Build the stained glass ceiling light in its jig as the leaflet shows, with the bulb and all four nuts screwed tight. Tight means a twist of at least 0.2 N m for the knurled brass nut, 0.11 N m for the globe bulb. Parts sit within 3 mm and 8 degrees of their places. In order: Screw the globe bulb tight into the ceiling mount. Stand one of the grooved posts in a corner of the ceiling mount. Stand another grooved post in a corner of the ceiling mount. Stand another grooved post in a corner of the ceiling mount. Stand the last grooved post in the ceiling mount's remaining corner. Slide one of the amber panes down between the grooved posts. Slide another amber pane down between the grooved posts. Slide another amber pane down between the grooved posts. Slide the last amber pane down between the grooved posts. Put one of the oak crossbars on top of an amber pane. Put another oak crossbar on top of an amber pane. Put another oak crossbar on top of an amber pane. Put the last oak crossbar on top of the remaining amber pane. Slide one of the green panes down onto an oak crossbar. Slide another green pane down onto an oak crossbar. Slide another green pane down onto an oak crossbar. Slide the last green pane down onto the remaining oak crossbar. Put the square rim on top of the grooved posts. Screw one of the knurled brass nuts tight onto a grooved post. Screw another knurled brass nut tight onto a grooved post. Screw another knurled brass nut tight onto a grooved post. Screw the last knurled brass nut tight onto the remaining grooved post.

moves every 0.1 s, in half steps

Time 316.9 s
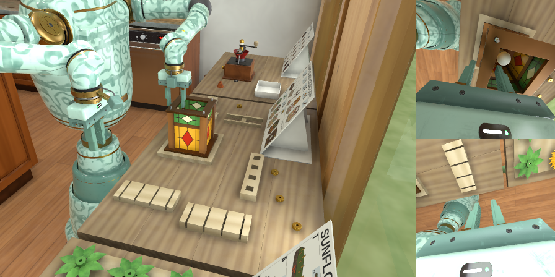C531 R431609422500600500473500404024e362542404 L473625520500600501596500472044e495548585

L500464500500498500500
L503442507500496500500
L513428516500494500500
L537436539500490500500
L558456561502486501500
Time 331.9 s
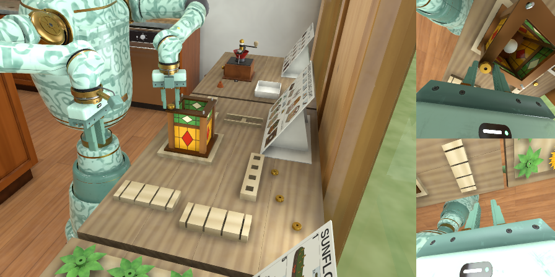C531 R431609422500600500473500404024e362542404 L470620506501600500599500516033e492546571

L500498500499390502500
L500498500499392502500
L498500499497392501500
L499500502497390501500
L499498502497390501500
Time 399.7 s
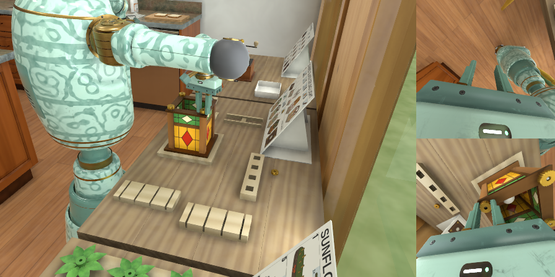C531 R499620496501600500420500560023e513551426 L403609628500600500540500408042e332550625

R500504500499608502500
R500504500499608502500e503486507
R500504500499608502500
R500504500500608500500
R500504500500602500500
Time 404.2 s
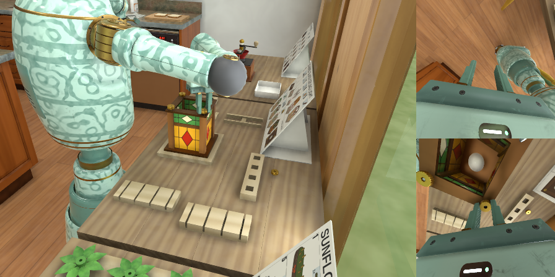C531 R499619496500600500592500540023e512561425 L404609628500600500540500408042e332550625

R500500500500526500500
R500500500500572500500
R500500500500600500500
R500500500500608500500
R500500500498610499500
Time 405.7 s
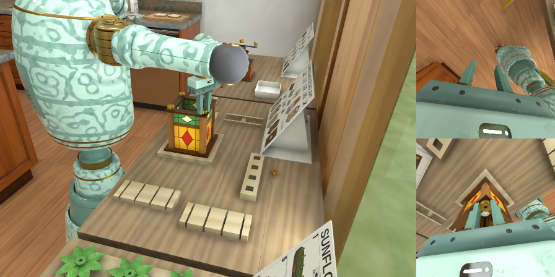C531 R499619496500600500421500439023e512554425 L403609628500600500540500408042e332550625

R501500498499610502500
R501500498499610502500
R501500498497610501500
R501500498497610501500
R501500498499610502500
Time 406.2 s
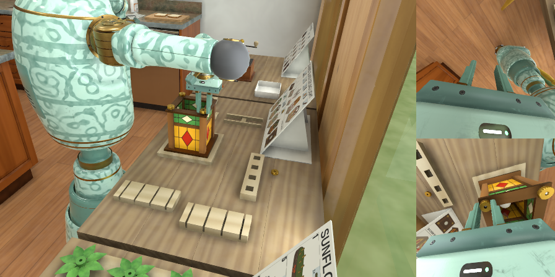C531 R499619496500600500408500539023e513551426 L404609628500600500540500408042e332550625

R501500498500610500500
R500500500500610500500e502484501
R500500500500610500500
R500500500500610500500
R500500500500610500500
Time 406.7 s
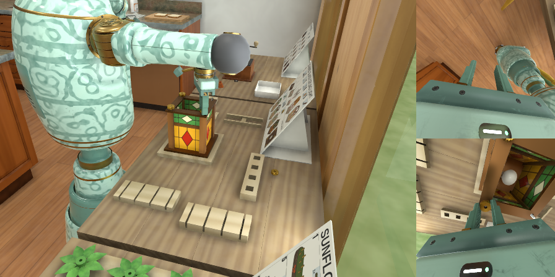C531 R499619496501600500489500599023e513548427 L404609628500600500540500408042e332550625

R500500500500610500500
R500500500500584500500
R500500500500540500500
hold
hold
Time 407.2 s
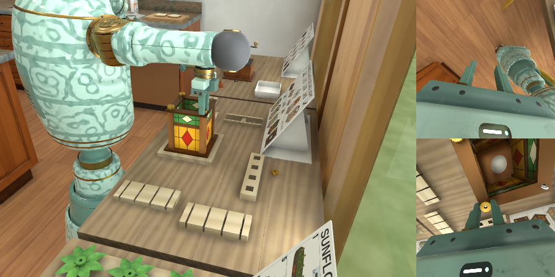C531 R499619496501600500537500593023e513547427 L404609628500600500540500408042e332550625

R500500500500500500510
hold
hold
hold
R500500500500492500500
R500500500500454500500
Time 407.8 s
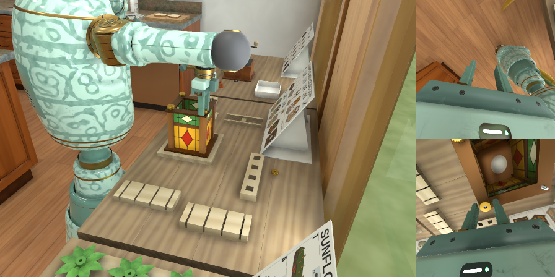C531 R499620496501600500534500594033e513547427 L404609628500600500540500408042e332550625

R498498499500412500500
R498498499502394501500
R500500500500390500500
R501500498500390500500
R500498500500390500500
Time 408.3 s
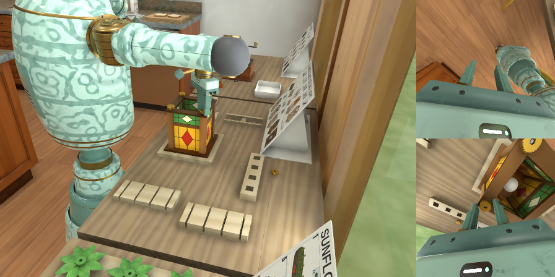C531 R499619496500600500451500587033e513550426 L404609628500600500540500408042e332550625

R498498499500390500500
R498500499500388500500e501502503
R500500500500390500500
R500498500500392500500
R501498498500390500500
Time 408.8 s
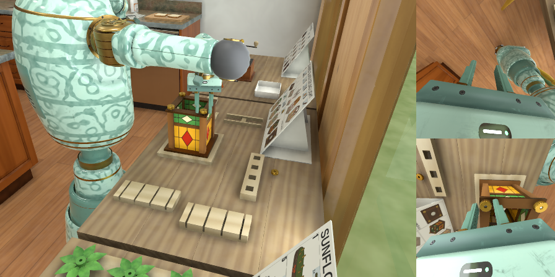C531 R499619496500600500400500491033e513552426 L404609628500600500540500408042e332550625

R499500497500388500500
R498500499500390500500
R500498500502390501500
R500498500502390501500
R500500500501390498500
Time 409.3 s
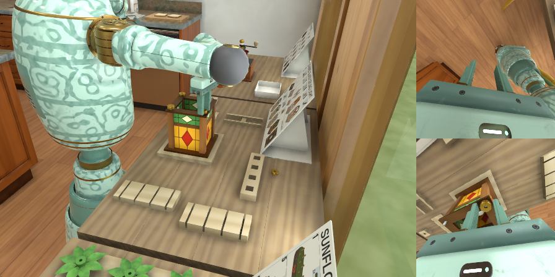C531 R499619496499600500460499408033e512555425 L404609628500600500540500408042e332550625

R498500499501390498500
R498500499500390500500
R500498500500392500500e500502500
R500498500502390501500
R500498500502390501500
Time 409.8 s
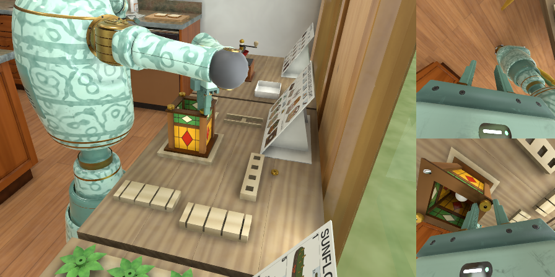C531 R499619496500600500560500420033e512557425 L404609628500600500540500408042e332550625

R500500500500390500500
R500500500501390498500
R498500499502390501500
R498498499500390500500
R500498500500398500500
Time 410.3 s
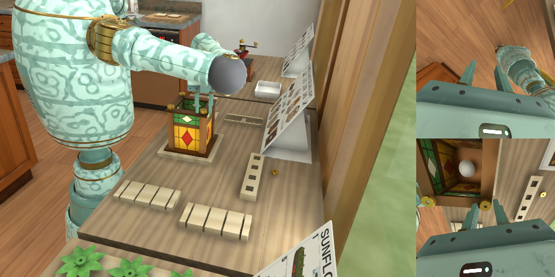C531 R499619496500600500599500512033e512560425 L404609628500600500540500408042e332550625

R500500500500436500500
R500500500502480501467
hold
R500500500500500500500
hold
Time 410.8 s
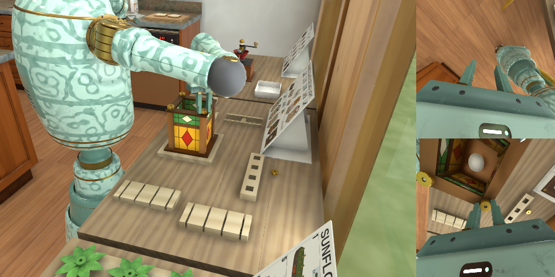C531 R499619496500600500592500540023e511561425 L404609628500600500540500408042e332550625

R500500500500508500500
R500500500500548500500
R500500500500590500500
R500500500498608499500e504482501
R500500500498610499500
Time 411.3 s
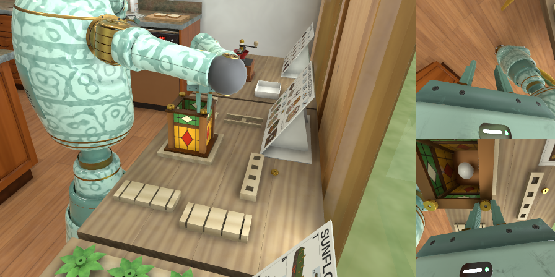C531 R499619496500600500599500484023e512559425 L404609628500600500540500408042e332550625

R500500500498610499500
R500500500500610500500
R500500500500610500500
R501500498500608500500
R501500498500610500500
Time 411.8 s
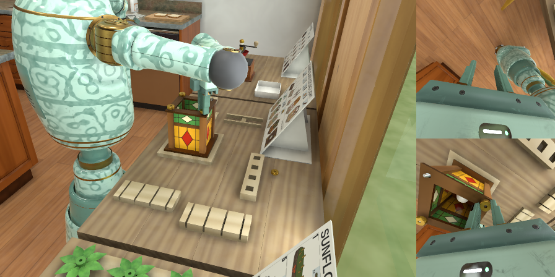C531 R499619496500600500536500407023e512556425 L403609628500600500540500408042e332550625

R501500498497612501500
R501500498497610501500
R501500498498610499500
R501500498498610499500
R501500498498610499500
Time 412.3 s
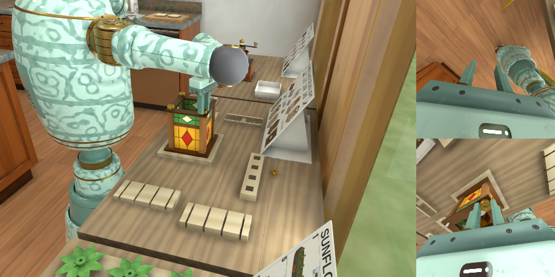C531 R499619496500600500436500424023e512554425 L403609628500600500540500408042e332550625

R501500498499610502500e501484506
R501500498499610502500
R501500498497610501500
R501500498497610501500
R501500498499610502500
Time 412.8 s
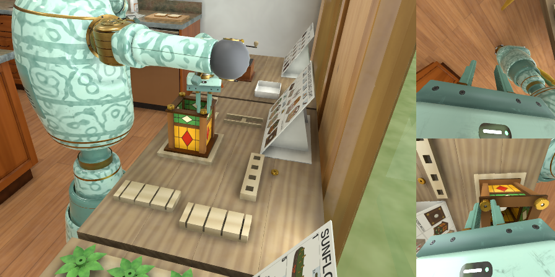C531 R499619496500600500402500518023e513551426 L404609628500600500540500408042e332550625

R501500498500612500500
R500500500500610500500
R500500500500610500500
R500500500500610500500
R500500500499610502500
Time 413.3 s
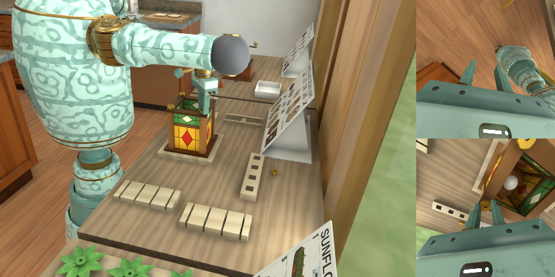C531 R499619496500600500468500595023e513549426 L404609628500600500540500408042e332550625

R500500500499610502500
R500500500500602500500
R500500500500562500500
R500500500500520500500
hold
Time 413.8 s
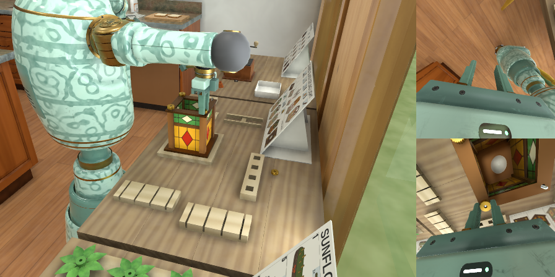C531 R499619496500600500537500593023e513547427 L404609628500600500540500408042e332550625

hold
R500500500500500500510
hold
hold
hold
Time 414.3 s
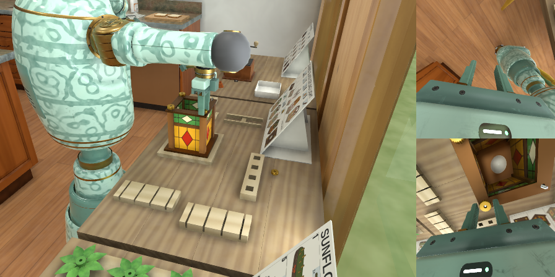C531 R499619496500600500537500593033e513547427 L404609628500600500540500408042e332550625

R500498500500474500500
R500498500500430500500e500502500
R498500499500400500500
R498500499500388500500
R499500497500388500500
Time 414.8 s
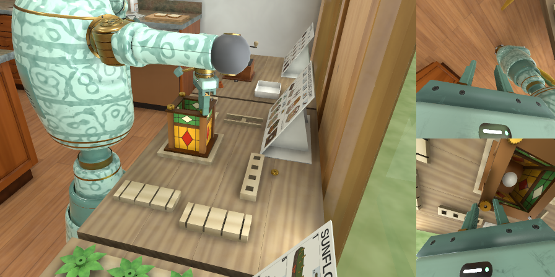C531 R499619496500600500460500592033e513549427 L404609628500600500540500408042e332550625

R500500500500388500500
R500500500500390500500
R500500500500388500500
R498500499502388501500e498506499
R499500497500388500500
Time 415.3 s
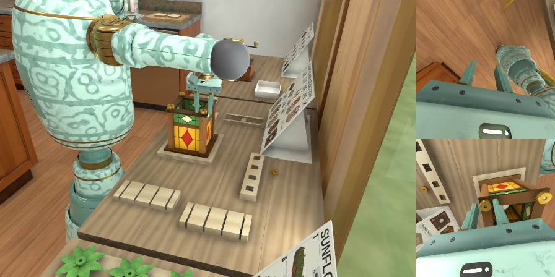C531 R499619496500600500400500509033e513551426 L404609628500600500540500408042e332550625

R501498498501390498500
R500498500500390500500
R500500500500388500500
R500500500500388500500
R498500499500388500500
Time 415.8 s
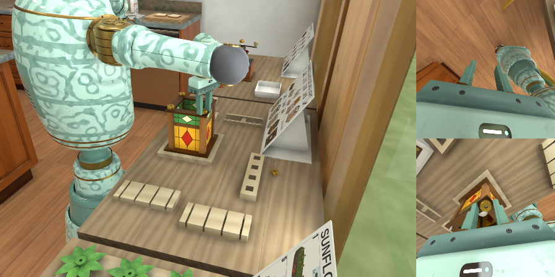C531 R499619496500600500436500423033e512554426 L404609628500600500540500408042e332550625

R498500499502388501500
R500500500502388501500e499504494
R500500500500390500500
R500498500501390498500
R500498500503388499500
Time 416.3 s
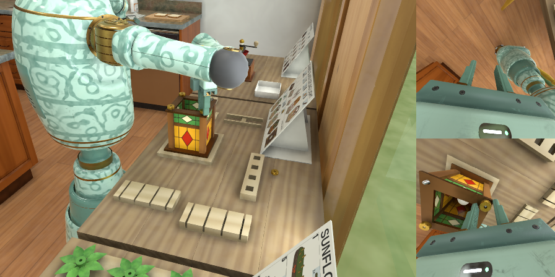C531 R499619496500600500546500411033e512556425 L404609628500600500540500408042e332550625

R498500499502388501500
R498500499500388500500
R500500500500414500500
R500500500500460500500
R500500500500490500467
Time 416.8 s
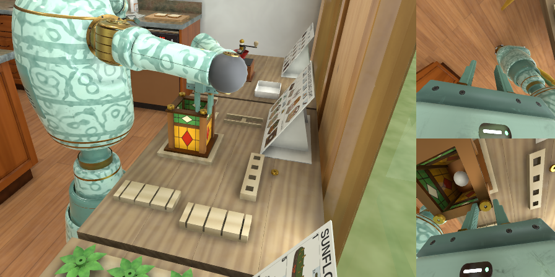C531 R499619496500600500593500463030e512559425 L404609628500600500540500408042e332550625

hold
hold
hold
R500500500500526500500
R500500500500572500500
R500500500500604500500
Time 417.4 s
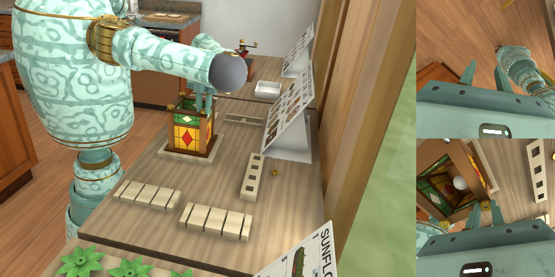C531 R499619496500600500581500441023e512558425 L404609628500600500540500408042e332550625

R500500500500614500500
R501500498498614499500e503482499
R501500498498614499500
R501500498498614499500
R501500498498614499500
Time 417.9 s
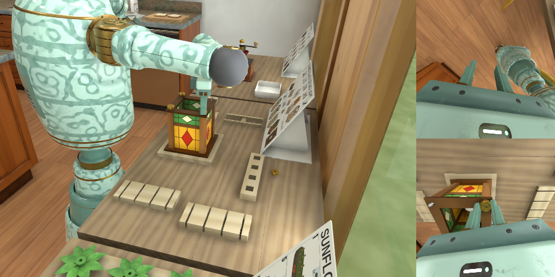C531 R499619496500600500495500400023e512555425 L403609628500600500540500408042e332550625

R501500498497614501500
R501500498497612501500
R501500498497612501500
R501500498497614501500
R501500498499614502500
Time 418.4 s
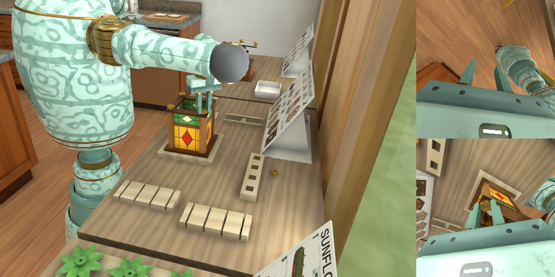C531 R499619496500600500409500458023e512553426 L403609628500600500540500408042e332550625

R501500498499612502500
R501500498499614502500
R500500500499614502500
R500500500499614502500e502484504
R500500500499614502500
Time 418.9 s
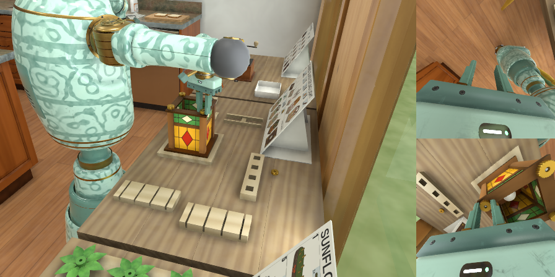C531 R499619496500600500428500569023e513550426 L404609628500600500540500408042e332550625

R500500500499614502500
R500500500500616500500
R500500500500590500500
R500500500500542500500
hold
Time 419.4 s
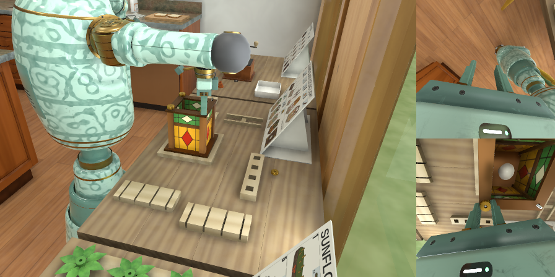C531 R499619496500600500502500600023e513548427 L404609628500600500540500408042e332550625

hold
R500500500500504500519
hold
hold
hold
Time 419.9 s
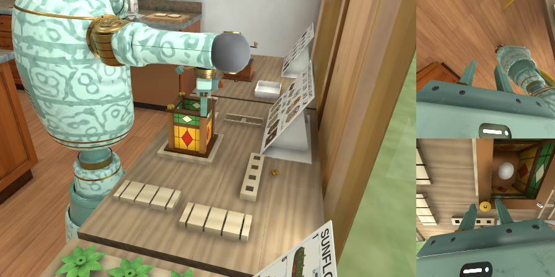C531 R499620496500600500504500600042e513548427 L404609628500600500540500408042e332550625

hold
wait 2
R498482499500498500500
R501464498500490500500
R514452497500468500500
R529448493502444501500
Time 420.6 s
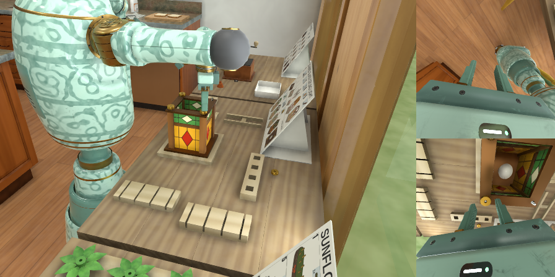C531 R500614496500600500497500600042e512545425 L404609628500600500540500408042e332550625

R553466485502422501500
R574492480500408500500
R583516476498404499500
R589534475501402498500
R592550475501402498500
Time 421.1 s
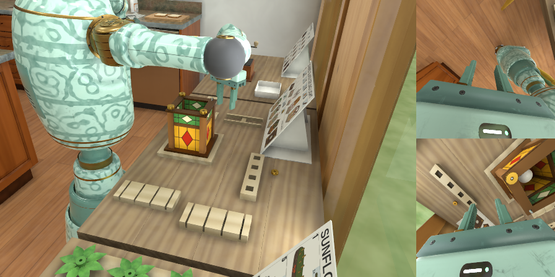C531 R520612491499600500420499560042e509549419 L404609628500600500540500408042e332550625

R594562474499402497500
R592574475501402496500e507526512
R590584476501402496500
R585592477501406496500
R575600478499412497500
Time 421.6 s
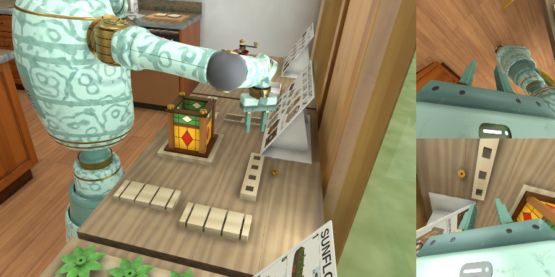C531 R542631485499600500402499481042e511558423 L404609628500600500540500408042e332550625

R554594483501426496500
R536582490502442497500
R518562495499462497500
R506542499499480497500
R500520500
